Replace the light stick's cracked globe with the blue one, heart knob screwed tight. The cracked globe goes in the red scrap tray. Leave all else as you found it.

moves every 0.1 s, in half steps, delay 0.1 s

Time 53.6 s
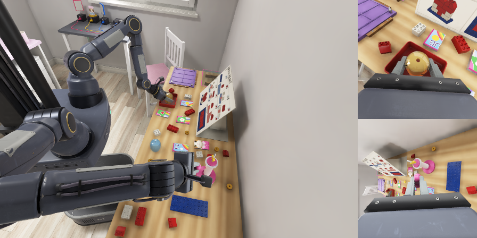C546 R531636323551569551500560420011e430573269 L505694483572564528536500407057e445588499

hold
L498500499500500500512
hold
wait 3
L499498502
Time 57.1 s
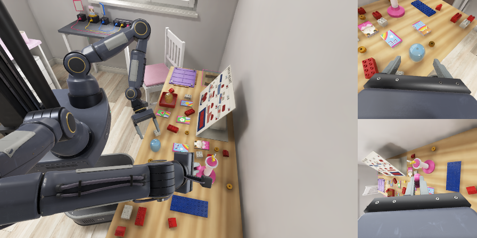C546 R531637323551569551500560420011e430573269 L482683390544564437418500442088e462585476

L528540461e533538457
L531542456498500499493e532544454
L527536463
L519526474
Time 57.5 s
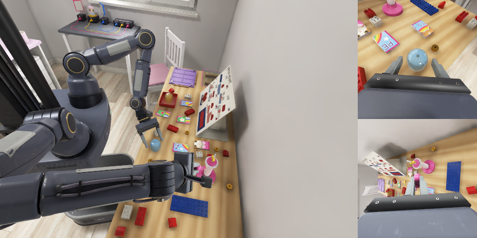C546 R532637323551569551500560420011e430574269 L489692381544564437418500443078e468593468

L509514487
hold
L499498502
hold
hold
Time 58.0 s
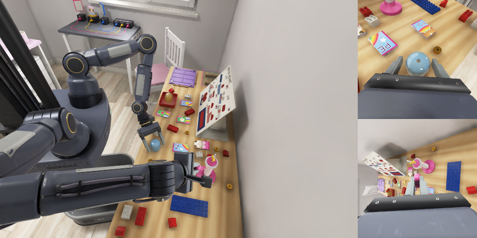C546 R531637323551569551500560420011e430574269 L491695379544563437418500443078e470597465

L497498501500500500474
hold
hold
hold
hold
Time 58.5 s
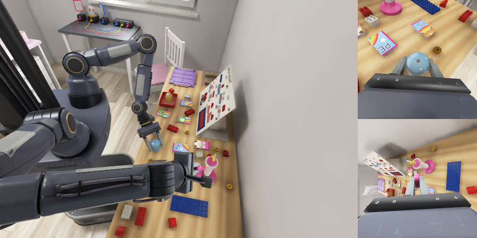C546 R531637323551569551500560420011e430574269 L491695379544564437418500443057e470597464

hold
L499496502500500500494
L499476502
L499452502
L503422499
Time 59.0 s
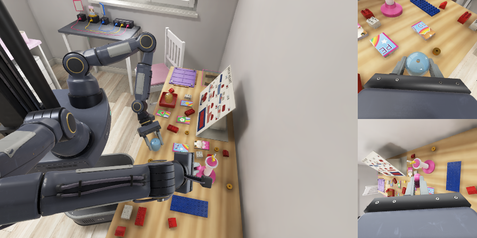C546 R532637323551569551500560420011e430574269 L491691379544564437418500442057e470595465

L508404495
L519396489500498500500e459398483
L534402481500496500500e458406473
L551408473500496500500e461422468
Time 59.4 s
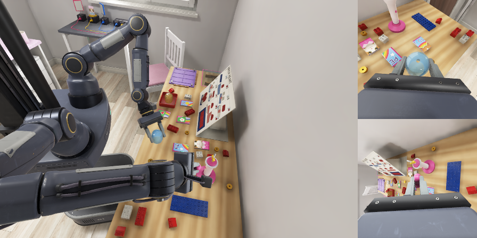C546 R531637323551569551500560420011e430574269 L495671377545564437419500442057e463576463

L561416468500496500500
L568424465500494500500
L574428462498492499500
L578438457498492499500
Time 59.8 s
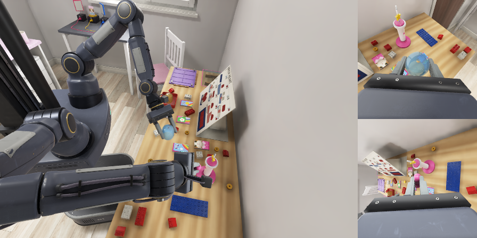C546 R531637323551569551500560420011e430574269 L509654369547564439421500439057e455561455

L583444456501492498500
L586456456501494498500
L588466452500494500500
L594478451500492500500
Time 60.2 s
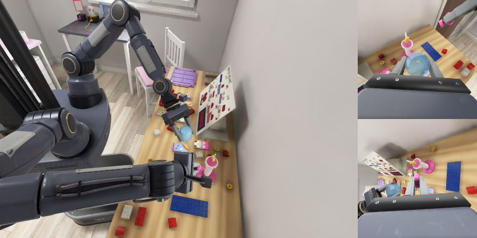C546 R531637323551569551500560420011e430574269 L528643359550564442424500435057e454558440

L594486451499490497500
L593496453499490497500
L583502456501492498500e530566431
L565504466500494500500e527562448
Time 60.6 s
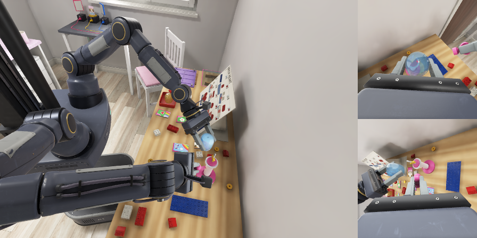C546 R531637323551569551500560420011e430573269 L548640348553564445428500430057e459566422

L544504481498496499500
L522502493
hold
hold
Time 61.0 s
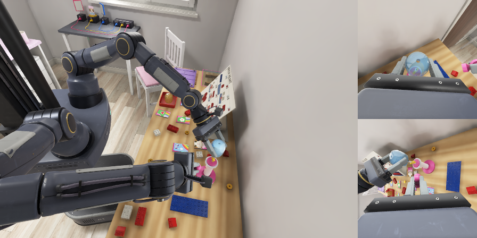C546 R531637323551569551500560420011e430573269 L557641343555564446430500429057e463576415

hold
L499498502
hold
hold
hold
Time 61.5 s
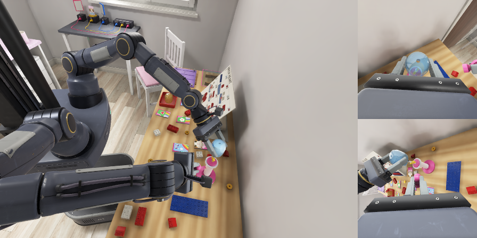C546 R531637323551569551500560420011e430573269 L557641343555564446430500429057e463576415

hold
L496498502
hold
L496496502
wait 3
L499518502
L499540502
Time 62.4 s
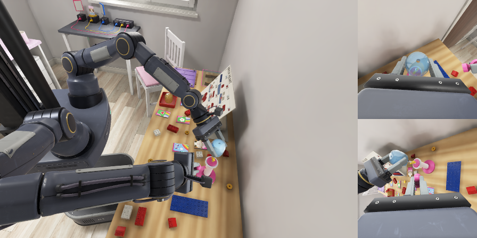C546 R531637323551569551500560420011e430573269 L557641343555564446430500429057e463576415

L499552502
L497556501
L497552501
L496540502
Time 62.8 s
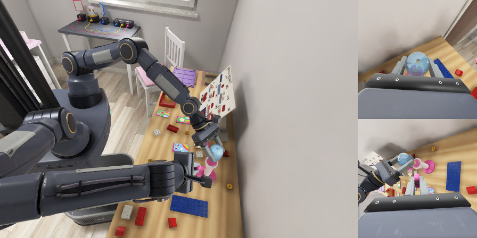C546 R531637323551569551500560420011e430573269 L557652343555564446430500429057e465581415

L496520502
L497504501
hold
hold
